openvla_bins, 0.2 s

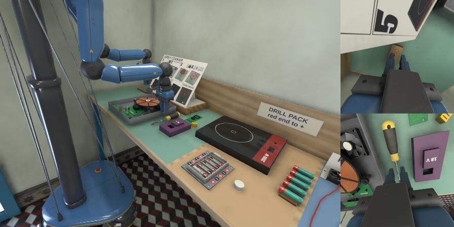R -32 -15 904, -3 89 46, 65 37 -66, 18. L -193 -247 1334, -7 90 43, -62 30 -72, 18. Base. Camera 1295, 7 -90 -43

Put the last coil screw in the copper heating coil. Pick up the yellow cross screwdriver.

128 128 128 128 128 128 50 128 128 128 127 128 129 48 128 128 128
